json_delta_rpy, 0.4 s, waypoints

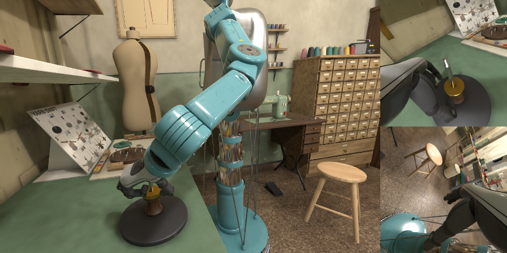R 2 -254 0, 3 28 -96, -100 -4 -4, 96, tips 15 -12 123, 21 106 124, 4 106 125. L 174 639 79, 4 -41 -91, -99 -17 3, 35, tips 15 -12 111, 15 -81 113, 6 -44 74. Base. Camera -15 970 329, 23 -94 -24, -97 -23 -5

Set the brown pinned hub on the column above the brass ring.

{"right": {"thumb": {"thumb_x": -0.1, "thumb_y": 0.0, "thumb_z": 0.0}}, "left": {"position": {"x": -0.2, "y": -0.5, "z": -0.9}, "rotation": {"roll": 0.1, "pitch": 0.1, "yaw": -0.5}, "grip": 0.98, "thumb": {"thumb_x": -1.1, "thumb_y": 23.8, "thumb_z": 13.0}, "index": {"index_x": 7.8, "index_y": -23.8, "index_z": 12.2}, "middle": {"middle_x": 0.5, "middle_y": -58.0, "middle_z": 52.1}}, "base": {"forward": 0.1, "left": -0.1, "turn_left": 0.0}}
